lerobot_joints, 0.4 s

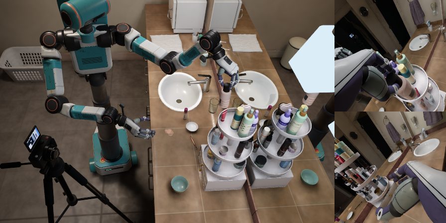R joints 44 8 -65 87 -144 25 -91, 499 259 405, -16 94 -31, 99 15 -5, 78, tips 15 1 122, 21 94 122, 4 94 123, -12 95 120, -28 94 102. L joints 79 39 4 64 1 -100 11, 570 607 716, 18 3 -98, -68 -72 -15, 24, tips 15 -28 122, 24 -67 123, 5 -67 123, -8 -29 65, -17 -31 56. Torso joints 653. Camera 1401 95 1602, -63 18 -76, 23 97 4
{"right_j1.pos": 44.3, "right_j2.pos": 8.4, "right_j3.pos": -65.4, "right_j4.pos": 86.8, "right_j5.pos": -144.0, "right_j6.pos": 25.2, "right_j7.pos": -91.3, "right_grip.pos": 84, "right_thumb_x.pos": 15.1, "right_thumb_y.pos": 1.1, "right_thumb_z.pos": 122.1, "right_index_x.pos": 20.9, "right_index_y.pos": 93.8, "right_index_z.pos": 121.8, "right_middle_x.pos": 4.2, "right_middle_y.pos": 94.1, "right_middle_z.pos": 123.0, "right_ring_x.pos": -12.4, "right_ring_y.pos": 94.9, "right_ring_z.pos": 119.6, "right_little_x.pos": -28.2, "right_little_y.pos": 94.2, "right_little_z.pos": 102.2, "left_j1.pos": 79.1, "left_j2.pos": 39.0, "left_j3.pos": 4.5, "left_j4.pos": 64.2, "left_j5.pos": 1.2, "left_j6.pos": -99.7, "left_j7.pos": 10.9, "left_grip.pos": 25, "left_thumb_x.pos": 15.4, "left_thumb_y.pos": -28.2, "left_thumb_z.pos": 121.9, "left_index_x.pos": 24.1, "left_index_y.pos": -66.8, "left_index_z.pos": 123.1, "left_middle_x.pos": 5.2, "left_middle_y.pos": -67.0, "left_middle_z.pos": 122.8, "left_ring_x.pos": -7.9, "left_ring_y.pos": -28.6, "left_ring_z.pos": 64.6, "left_little_x.pos": -16.8, "left_little_y.pos": -30.8, "left_little_z.pos": 56.4, "t1.pos": 652.8}

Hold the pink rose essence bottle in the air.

{"right_j1.pos": 44.2, "right_j2.pos": 8.4, "right_j3.pos": -65.3, "right_j4.pos": 87.0, "right_j5.pos": -144.2, "right_j6.pos": 25.2, "right_j7.pos": -91.3, "right_grip.pos": 84, "right_thumb_x.pos": 15.1, "right_thumb_y.pos": 0.8, "right_thumb_z.pos": 122.1, "right_index_x.pos": 20.9, "right_index_y.pos": 93.9, "right_index_z.pos": 121.6, "right_middle_x.pos": 4.2, "right_middle_y.pos": 94.7, "right_middle_z.pos": 122.9, "right_ring_x.pos": -12.4, "right_ring_y.pos": 94.7, "right_ring_z.pos": 119.7, "right_little_x.pos": -28.4, "right_little_y.pos": 94.7, "right_little_z.pos": 102.1, "left_j1.pos": 70.2, "left_j2.pos": 38.6, "left_j3.pos": 11.9, "left_j4.pos": 77.2, "left_j5.pos": 13.8, "left_j6.pos": -107.3, "left_j7.pos": 0.2, "left_grip.pos": 10, "left_thumb_x.pos": 17.5, "left_thumb_y.pos": -47.9, "left_thumb_z.pos": 114.9, "left_index_x.pos": 22.5, "left_index_y.pos": -56.9, "left_index_z.pos": 121.1, "left_middle_x.pos": 5.3, "left_middle_y.pos": -57.0, "left_middle_z.pos": 118.9, "left_ring_x.pos": -8.1, "left_ring_y.pos": -28.5, "left_ring_z.pos": 63.8, "left_little_x.pos": -16.4, "left_little_y.pos": -30.8, "left_little_z.pos": 57.1, "t1.pos": 652.9}
